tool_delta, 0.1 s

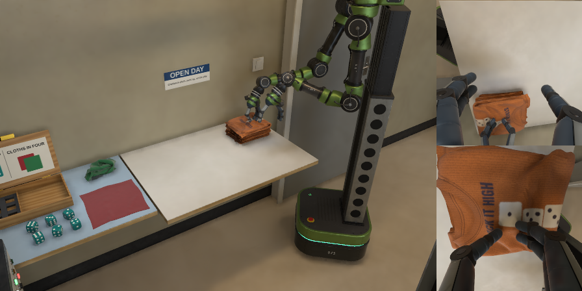R 202 1063 2065, 0 100 0, 81 0 59, 21, tips 0 -20 145, 12 18 146, -12 18 146. L 279 959 1862, -9 99 -5, -91 -11 -39, 109, tips 0 64 146, 12 -63 147, -12 -62 147. Base. Camera 1981, -1 52 85, 100 1 0

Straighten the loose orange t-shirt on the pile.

R500500507500500500501t500500500i500500500m500500500 L500500500500500500501i500500500m500499500 B500500500
